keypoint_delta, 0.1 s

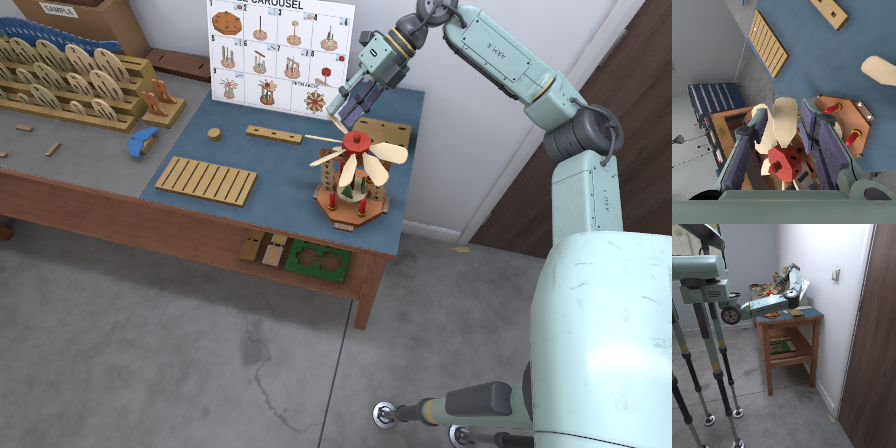R 15 484 559, -66 69 -30, 59 72 37, 42. Base. Camera 1541, 0 86 51, 100 0 0

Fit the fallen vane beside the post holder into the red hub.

R504489521505503493510507501 B500500500
